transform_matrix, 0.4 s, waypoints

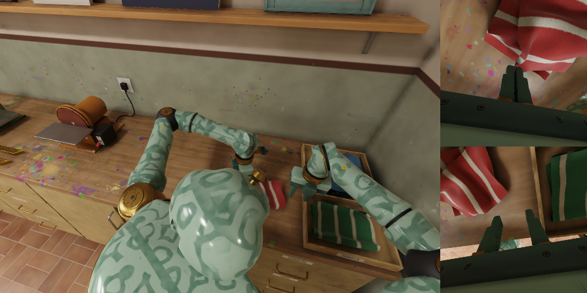R 519 -21 130, 1 12 -99, 50 -86 -10, 38. L 474 190 61, 1 -2 -100, -56 -83 1, 2. Base. Camera 52 -129 738, 50 53 -68, 72 -69 -1
right matrix: 0.868 0.497 0.010 0.519 0.492 -0.862 0.121 -0.021 0.069 -0.100 -0.993 0.130; gripper: 0.038
left matrix: 0.826 -0.563 0.007 0.474 -0.563 -0.826 -0.022 0.190 0.018 0.014 -1.000 0.061; gripper: 0.002
base: 0.000 0.000 0.000

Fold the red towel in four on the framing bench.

right matrix: 0.868 0.497 0.010 0.519 0.492 -0.862 0.121 -0.021 0.069 -0.100 -0.993 0.129
left matrix: 0.785 -0.612 0.094 0.481 -0.613 -0.790 -0.031 0.185 0.093 -0.034 -0.995 0.121; gripper: 0.000
